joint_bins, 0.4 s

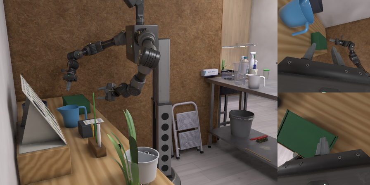R joints 71 28 -86 81 -56 -13 82, 624 -137 154, 27 34 -90, 79 -62 0, 0. L joints 40 77 -111 119 40 10 -69, 397 306 207, 69 -69 -22, -18 -46 87, 51. Torso joints 933. Base. Camera 500 2040 624, -20 -95 -23, -98 21 -2

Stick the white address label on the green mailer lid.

128 128 128 129 128 128 128 0 114 135 111 109 167 136 185 119 128 128 128 128
